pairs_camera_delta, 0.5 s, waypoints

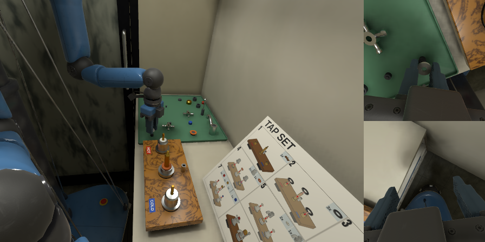R -133 280 239, 8 91 42, -66 36 -66, 94. L -128 32 763, -12 82 55, -45 45 -77, 22. Base. Camera 511, 11 -82 -56

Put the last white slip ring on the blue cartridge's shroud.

R: position x=+0 y=+0 z=+0 | L: position x=+10 y=+17 z=-107 rotation rx=-0.3 ry=+2.6 rz=+1.9 grip=-10 | base forward=+0 left=+0 turn_left=+0.0
